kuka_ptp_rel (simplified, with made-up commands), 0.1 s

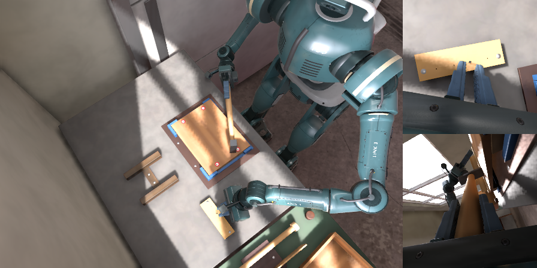R joints -40 27 -3 118 127 -41 -13, 286 -133 74, 59 81 -1, -15 10 -98, 29. L joints 68 46 -88 90 59 -48 -150, 575 204 54, 47 -20 -86, -40 -92 0, 14. Torso joints 444. Base. Camera 695 342 1185, -19 -34 -92, -81 59 -5

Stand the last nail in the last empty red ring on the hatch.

R: PTP_REL {A1 0.13, A2 -0.08, A3 -0.09, A4 -0.18, A5 -0.05, A6 -0.04, A7 -0.04}
R: GRIP(0.0)
L: PTP_REL {A1 0.00, A2 -0.04, A3 0.00, A4 -0.09, A5 0.06, A6 0.02, A7 -0.06}
